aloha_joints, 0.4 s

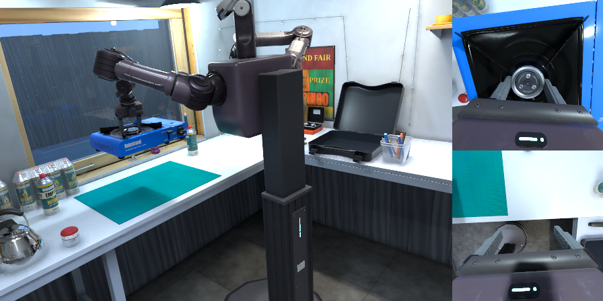R joints 149 59 -126 123 -82 23 140, 430 -259 397, 19 3 -98, 15 -99 0, 110. L joints 129 50 -126 100 -72 15 130, 543 285 329, 21 -2 -98, -11 -99 0, 67. Torso joints 815. Base. Camera -891 898 678, 74 -59 -31, -64 -76 -9
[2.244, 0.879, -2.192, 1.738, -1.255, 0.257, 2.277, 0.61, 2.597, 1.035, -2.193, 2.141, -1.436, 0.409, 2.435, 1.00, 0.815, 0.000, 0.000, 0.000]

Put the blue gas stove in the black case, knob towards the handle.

[2.250, 0.882, -2.185, 1.737, -1.256, 0.269, 2.277, 0.52, 2.598, 1.042, -2.196, 2.139, -1.438, 0.407, 2.428, 1.00, 0.816, 0.013, -0.010, -0.071]
